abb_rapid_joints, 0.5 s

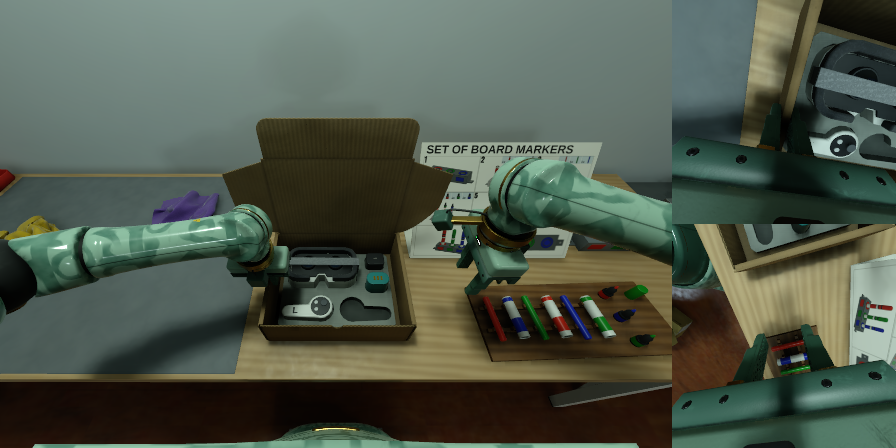R joints 67 57 -72 126 112 -115 14, 372 -241 189, 0 0 -100, 100 -1 0, 43. L joints 66 38 -89 108 83 -94 102, 424 147 79, 13 0 -99, 0 -100 0, 9. Torso joints 372. Base. Head 0 50. Camera 131 -1 624, 64 0 -77, 0 -100 0
T_ROB_R: MoveAbsJ [66.7,57.4,-71.7,125.8,112.2,-115.0,14.2], vmax, fine, tool0;
T_ROB_R: g_MoveTo 42.7;
T_ROB_L: MoveAbsJ [66.0,37.6,-89.0,107.9,83.4,-94.3,101.9], vmax, fine, tool0;
T_ROB_L: g_MoveTo 9.4;
Set_torso [371.6];
Set_base [0.0,0.0,0.0];
Set_head [-0.1,50.1];

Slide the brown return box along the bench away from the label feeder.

T_ROB_R: MoveAbsJ [66.7,57.5,-71.7,125.8,112.2,-115.0,14.2], vmax, fine, tool0;
T_ROB_L: MoveAbsJ [66.1,45.6,-87.9,112.4,84.2,-92.9,97.8], vmax, fine, tool0;
T_ROB_L: g_MoveTo 6.5;
